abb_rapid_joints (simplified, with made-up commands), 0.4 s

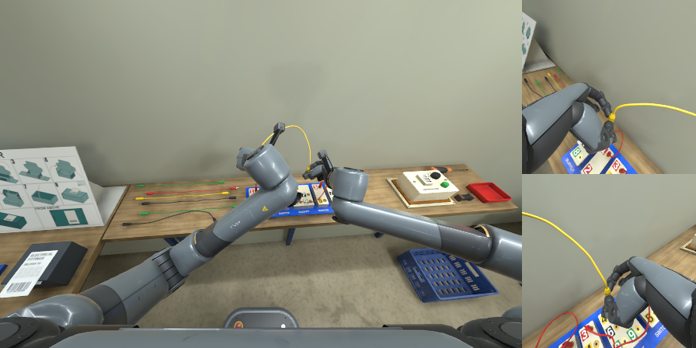R joints 26 73 -55 130 11 -57 144, 560 -168 155, 41 59 -70, 71 -68 -15, 0, tips 17 35 108, 25 55 109, 6 45 63, -14 43 56. L joints 28 8 -47 115 -21 -108 128, 548 0 234, 59 -41 -70, -43 -89 16, 0, tips 18 -35 108, 25 -56 109, 6 -45 64, -14 -43 56. Torso joints 721. Base. Head 0 48. Camera 129 -1 624, 67 0 -74, 0 -100 0
T_ROB_R: MoveAbsJ [26.4,73.2,-54.5,129.9,11.5,-57.2,144.1], v10, fine, tool0;
T_ROB_R: g_MoveTo 0.0;
T_ROB_R: Set_thumb [17.5,34.6,108.3];
T_ROB_R: Set_index [24.7,55.4,109.4];
T_ROB_R: Set_middle [5.6,45.2,62.8];
T_ROB_R: Set_ring [-13.6,43.4,55.9];
T_ROB_L: MoveAbsJ [28.4,7.6,-47.0,114.6,-21.0,-107.7,128.2], v10, fine, tool0;
T_ROB_L: g_MoveTo 0.0;
T_ROB_L: Set_thumb [17.7,-35.5,108.2];
T_ROB_L: Set_index [24.8,-56.3,108.9];
T_ROB_L: Set_middle [5.6,-44.5,63.9];
T_ROB_L: Set_ring [-13.5,-42.7,56.3];
Set_torso [721.2];
Set_base [0.0,0.0,0.0];
Set_head [-0.1,47.9];

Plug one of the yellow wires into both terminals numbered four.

T_ROB_R: MoveAbsJ [23.5,64.1,-59.8,119.5,-0.1,-53.2,147.0], v200, fine, tool0;
T_ROB_R: g_MoveTo 0.2;
T_ROB_R: Set_thumb [22.5,54.6,96.2];
T_ROB_R: Set_index [23.7,37.9,97.3];
T_ROB_R: Set_middle [5.6,45.2,62.9];
T_ROB_R: Set_ring [-13.6,43.4,55.5];
T_ROB_L: MoveAbsJ [27.5,8.1,-47.4,115.0,-21.3,-107.1,128.5], v20, fine, tool0;
T_ROB_L: g_MoveTo 0.4;
T_ROB_L: Set_thumb [20.7,-49.0,100.7];
T_ROB_L: Set_index [23.8,-44.4,101.1];
T_ROB_L: Set_middle [5.6,-44.6,63.9];
